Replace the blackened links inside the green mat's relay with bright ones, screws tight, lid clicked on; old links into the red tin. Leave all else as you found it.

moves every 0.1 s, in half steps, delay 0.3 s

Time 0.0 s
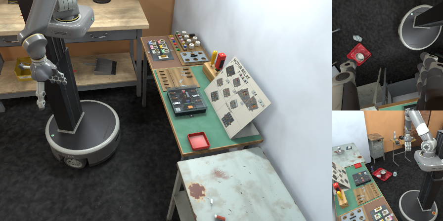C546 R378707468500600500513500599152t500408676i530590678m500590678r470590678e406569533

hold
B500500497
B500500491
B500500481
B500500472
B500500463
R497500501 B500500455
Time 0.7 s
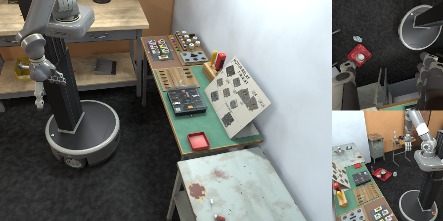C546 R375707468500600500516500599152t500408676i530590678m500590678r470590678e405569532

B500500448
B500500441
B500500435
B500500430
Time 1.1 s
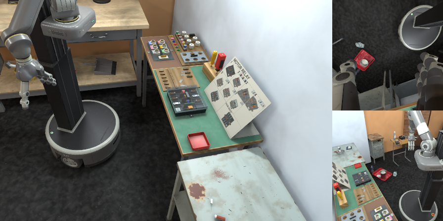C546 R358707467500600500529500596152t500408676i530590678m500590678r470590678e397569526

R498500499 B500500427
B500500424
B500500422
B500500421
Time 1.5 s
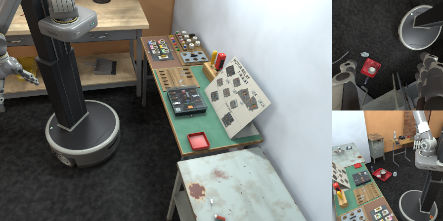C546 R332707469500600500549500587152t500408676i530590678m500590678r470590678e382569519

B500500421
B500500423
B500500426
B500500430
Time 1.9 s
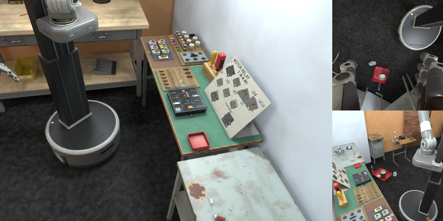C546 R304707480500600500568500573152t500408676i530590678m500590678r470590678e365569516

B500500434
B500500439
B500500446
B500500454
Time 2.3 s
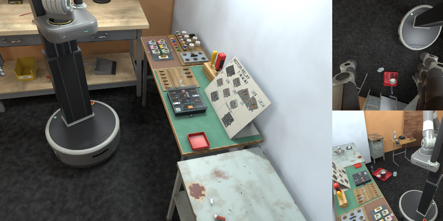C546 R279707496500600500584500554152t500408676i530590678m500590678r470590678e349569516

R503500499 B500500462
B500500470
B500500479
B500500488
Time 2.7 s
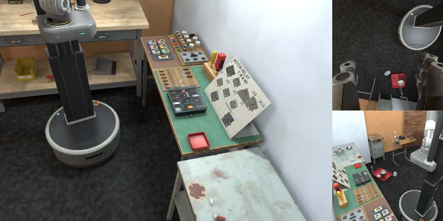C546 R268707507500600500590500543152t500408676i530590678m500590678r470590678e338569518

R501498498 B501500497
B507500506
B516500515
B525501523
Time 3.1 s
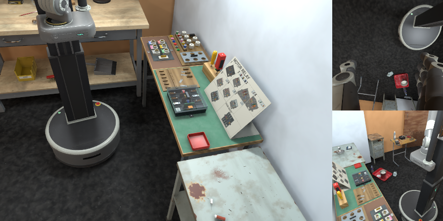C546 R265707510500600500592500539152t500408676i530590678m500590678r470590678e336569519

R505502496 B533501531
B541501536
B548502542
R502500496 B554502549
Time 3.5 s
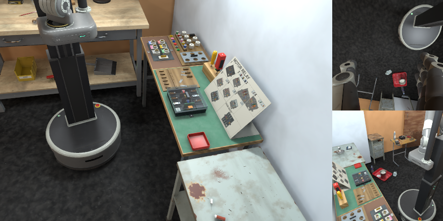C546 R275707495500600500589500545152t500408676i530590678m500590678r470590678e345569508

B559503553
B563503557
B565504558
B567504560
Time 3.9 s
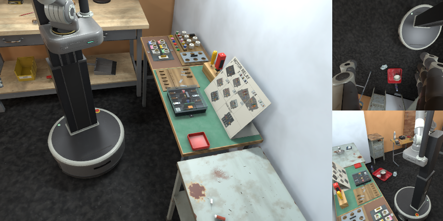C546 R305707457500600500580500560152t500408676i530590678m500590678r470590678e368569486

B568504559
B567504558
B564504557
B561503553
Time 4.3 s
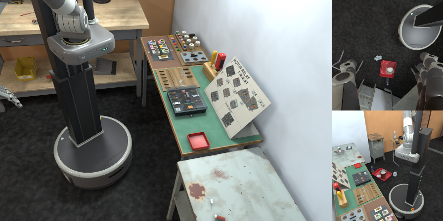C546 R345707423500600500567500574152t500408676i530590678m500590678r470590678e401569463

B555503548
B550503545
B544502538
B536502530
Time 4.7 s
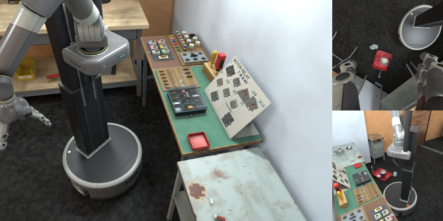C546 R385707400500600500554500584152t500408676i530590678m500590678r470590678e435569448

B527501524
R496498503 B518501515
R494498503 B510501508
hold
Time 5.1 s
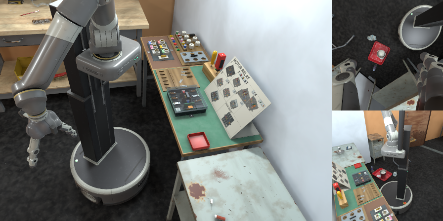C546 R408707390500600500546500589152t500408676i530590678m500590678r470590678e456569442

R497500501
hold
hold
hold
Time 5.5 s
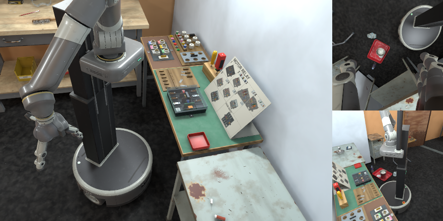C546 R410707390500600500546500589152t500408676i530590678m500590678r470590678e459569441

hold
hold
R532504508500478500500t500504500i500496500m500496500r500496500 B500500500
R568508517500454500500t500512500i500488500m500488500r500488500
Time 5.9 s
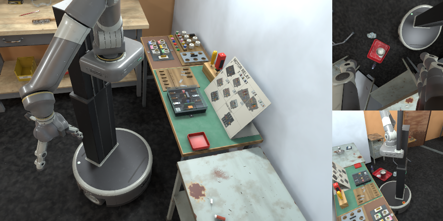C546 R410707389500600500546500589152t500408676i530590678m500590678r470590678e459569441

R600512525500434500500
R618514529500420500500t500510499i500490499m500490499r500490499
R625516533500414500500t500508499i500490499m500490499r500490499
R626516536500412500500t500507500i500489500m500489500r500489500e516482535
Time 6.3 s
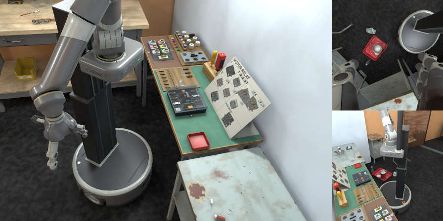C546 R427709393500600500507500600137t500418677i530579679m500579679r470579679e462566446

R624516539500408500500t500506500i500488500m500488500r500488500e513484531
R622516547501406498500t500507500i500488500m500488500r500488500e516488526
R618518554501406498500t500507500i500488500m500488500r500488500e518492525
R615518560500404500500t500508499i500488500m500488500r500488500e520494522
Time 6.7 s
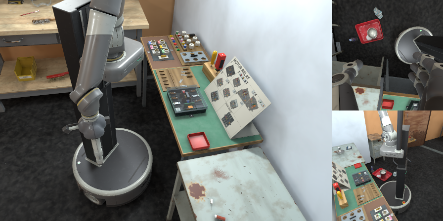C546 R452713400499600500448500585119t500425676i530568678m500568678r470568678e466562454

R612518567500402500500t500509499i500488500m500488500r500488500e519496519
R608518574501402498500t500510499i500488500m500488500r500488500
R603518580501402498500t500510500i500488500m500488500r500488500
R599518583501400498500t500511500i500488500m500488500r500488500
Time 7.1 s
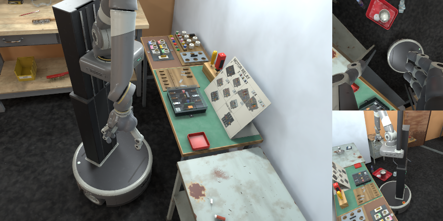C546 R478717414499600500403499526096t500434676i530553678m500553678r470553678e472560459

R595518587501400498500t500511500i500488500m500488500r500488500
R593520591503402499500t500511500i500495500m500495500r500495500
R593518591503402499500t500512500i500495500m500495500r500495500
R590518592501400498500t500512500i500497500m500497500r500497500
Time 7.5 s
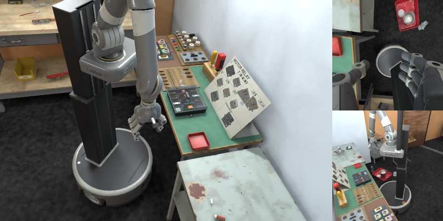C546 R500721432499600499414499449071t500445676i530539678m500539678r470539678e479561464

R586520594501400498500t500512500
R584520600501400498500t500503500i500497500m500497500r500497500
R576518605500402500500t500515497i500490498m500490498r500490498e547518527
R570518608500402500500t500505500i500499500m500499500r500499500e546520528
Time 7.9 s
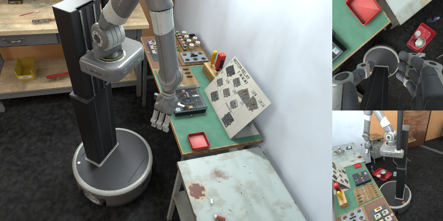C546 R521725453500600500475500403053t500458676i530535678m500535678r470535678e491564470

R561518613503404499500t500513498i500495499m500495499r500495499e547520536
R555518616503406499500t500499501i500505501m500505501r500505501e546520542
R548516621501408498500e542522544
R541516625501410498500r500504501e541522546
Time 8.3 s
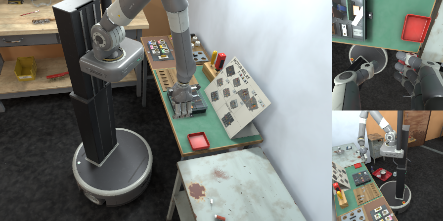C546 R539730480499600500558500418038t500468675i530530677m500530677r470530677e502568477

R534516626500412500500t500497501e540526548
R532516625500414500500
R531516619501418498500
R525514608503428499500
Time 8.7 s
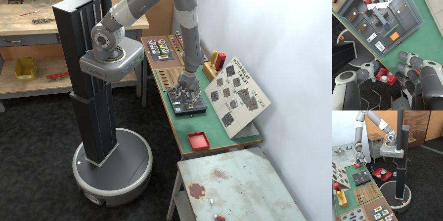C546 R548734508499600499597500476045t500465676i530533678m500533678r470533678e512573488

R516516574502450501500
R510520537500476500500
R505512512501492498500
hold
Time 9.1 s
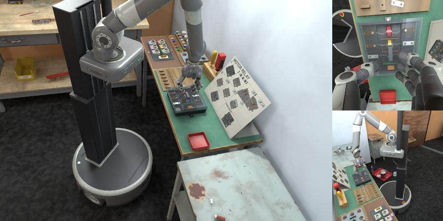C546 R553737527499600499598501521046t500465676i530534678m500534678r470533678e519580496

hold
R498500499
hold
hold
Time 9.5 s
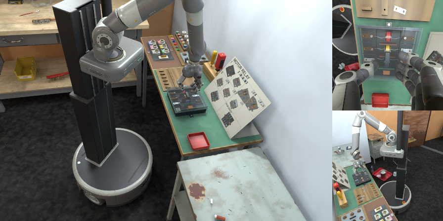C546 R553739529500600500597500525046t500465676i530534678m500534678r470533678e521582498

R500518496t500504500i500496500m500496500r500495500
R502536492t500505500i500495500m500495500
R503542495500498500500t500505500i500495500m500495500r500494500
R500538496t500505500i500495500m500495500r500494500
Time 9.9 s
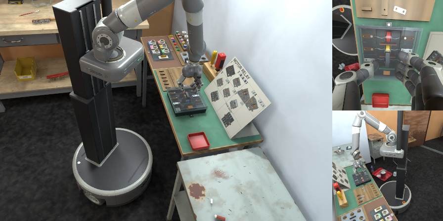C546 R553742528500600500597500525043t500466676i530532678m500532678r470532678e522583498

R498528499t500505500i500495500m500495500r500494500
R500516500t500505500i500495500m500495500r500494500
R500508500t500505500i500495500m500495500r500494500
Rt500505500i500495500m500495500r500494500
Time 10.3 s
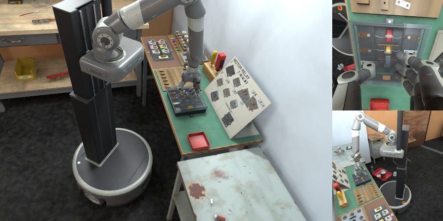C546 R553749528500600500597500525033t500471676i530527678m500527678r470525678e526588501

Rt500505500i500495500m500495500r500494500
Rt500505500i500495500m500495500r500494500
Rt500505500i500495500m500495500r500494500
Rt500506500i500495500m500495500r500494500
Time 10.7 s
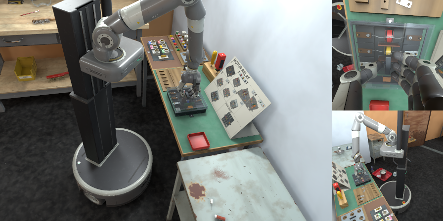C546 R553750528500600500597500525021t500476676i530520678m500520678r470518678e526589501

Rt500506500i500495500m500495500r500499500
Rt500506500i500495500m500495500r500500499
Rt500503500i500495500m500499500
Rt500515494i500492497m500492497r500489496
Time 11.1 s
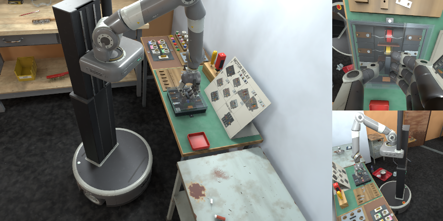C546 R554749528500600500597500525012t500481676i530515678m500516678r470515679e526589501

Rt500529485i500485493m500484493r500481493
Rt500539475i500478489m500477489r500475489
Rr500477490
Rt500538476m500477490r500477490
hold
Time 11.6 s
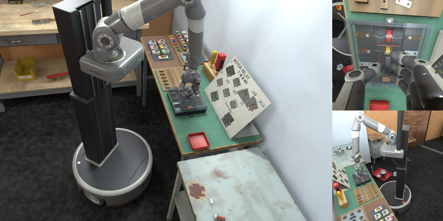C546 R554750528500600500597500525008t500483676i530514678m500515678r470513678e526589501

Ri500478490
hold
hold
R500494500
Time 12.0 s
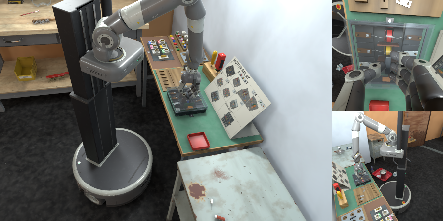C546 R554750528500600500597500525007t500484675i530513678m500514678r470513678e526589502

R500490500
R498484499
R498482499
R500480500
R501470498
R511458474
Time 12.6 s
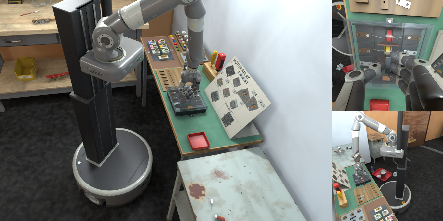C546 R553748528500600500597500525007t500484675i530513678m500514678r470513678e525587501

R521454446
R536470413
R545490391e492510406
R548500381
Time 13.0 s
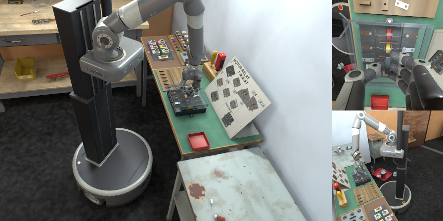C546 R555740524500600499597500525007t500484675i530513678m500514678r470513678e521582493

R549500379
R548500381
R548498381
R549498379
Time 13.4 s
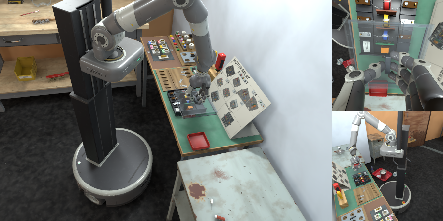C546 R565738499500600500597500525007t500484675i530513678m500514678r470513678e518585473

R548500381
R548500381
R548498381
R548498381
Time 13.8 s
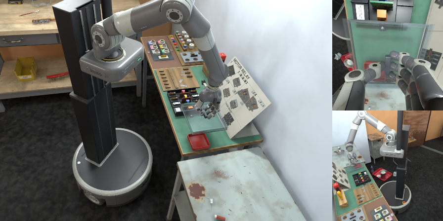C546 R577738469500600500597500525007t500484675i530513678m500514678r470513678e516592458

R548498381
R548498381e500558457
R550500382
R546512384t500537478m500476489
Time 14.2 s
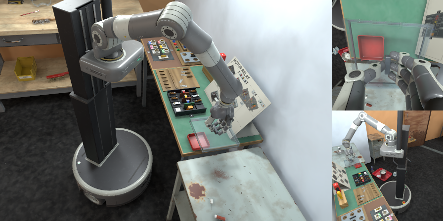C546 R586738446499600500597500525007t500484675i530513678m500514678r470513678e515602446

R543526396
R531552423
R519572454
R510566480
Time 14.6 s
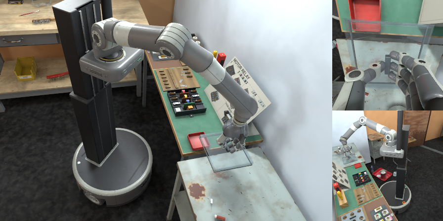C546 R597741417499600501597500525007t500484675i530513678m500514678r470513678e517620440

R505546496
R501522503
R499506502
hold
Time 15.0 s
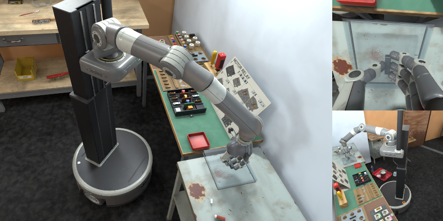C546 R600754410499600501597500525007t500484675i530513678m500514678r470513678e520635440

hold
hold
R500504500
R500508500
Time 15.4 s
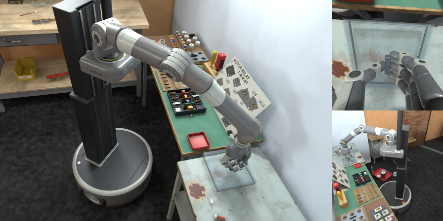C546 R600756410500600500597500525007t500484675i530513678m500514678r470513678e521635440

R499510502
R500510500
R500510500
R500508500
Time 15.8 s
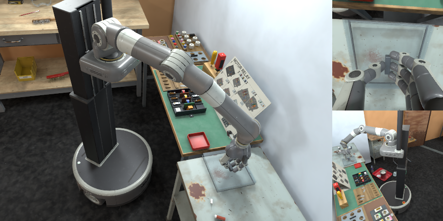C546 R600758410500600500597500525007t500484675i530513678m500514678r470513678e521637440

R500508500
R499510502
R499510502
R500510500
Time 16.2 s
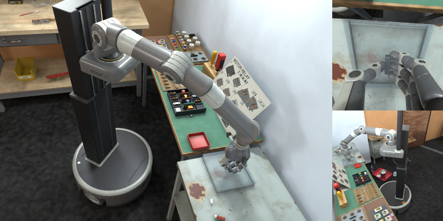C546 R600760410500600500597500525007t500484675i530513678m500514678r470513678e521639440

R500510500
R500498500
hold
hold
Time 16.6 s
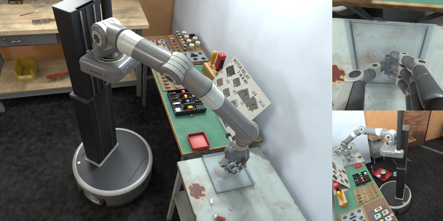C546 R600761410501600500597499525007t500484675i530513678m500514678r470512678e521640440

hold
hold
hold
Rt500527486i500484493m500483492r500485494
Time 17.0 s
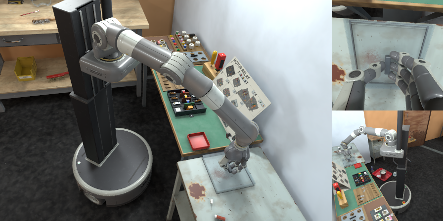C546 R600761410501600500597500525007t500483675i530513678m500514678r470512678e521639440

Rt500508497i500495498m500495498r500495499
Rt500499500i500501500m500501500r500501500
Rt500498500i500502500m500502500r500502500
Rt500498500i500503500m500503500r500503500
Rt500497500i500505500m500505500r500505500
Rt500487500i500515500m500513500r500516500
Rt500478500i500521500m500520500r500523500
Rt500477500i500521500m500521500r500523500
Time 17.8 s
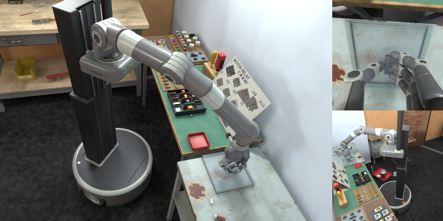C546 R600761410500600500597500525013t500480676i530516678m500517678r470515678e521640440

Rt500485500i500514500
Rr500507500
hold
hold
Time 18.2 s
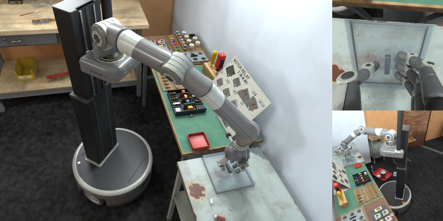C546 R600761410500600500597500525057t500459676i530539678m500539678r470540679e521640440

R500498500
R500490500
R500468500
R500442500
R500420500
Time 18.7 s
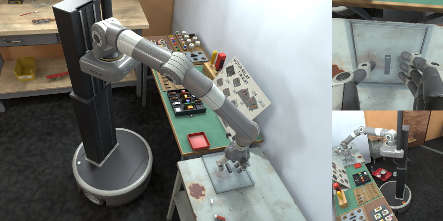C546 R600760410500600500597500525062t500457676i530541678m500541678r470541679e521639440

R498408499
R500402500
R500402500
R502402501
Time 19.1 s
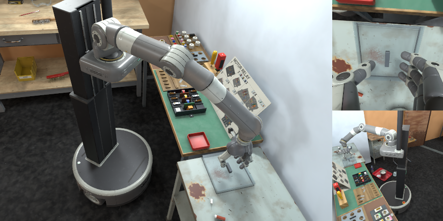C546 R600746410500600500597500525062t500457676i530541678m500542678r470541679e519626440

R501400503
R501400512e484446510
R501402525
R503404542
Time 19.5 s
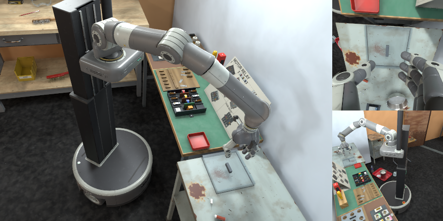C546 R600724410501600500597499525062t500457676i530541678m500542678r470541679e515611442

R504410563
R505426586
R507446605501498503500
R506466618
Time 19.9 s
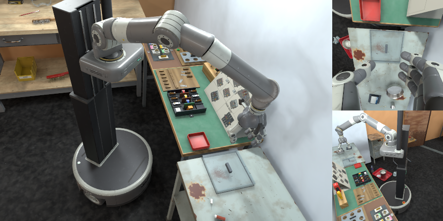C546 R601700419501600500597499525062t500457676i530541678m500542678r470541679e511597447

R506482627
R506494632502498501500e504474540
R506498632e508482540
R506500632500498500500e512484547
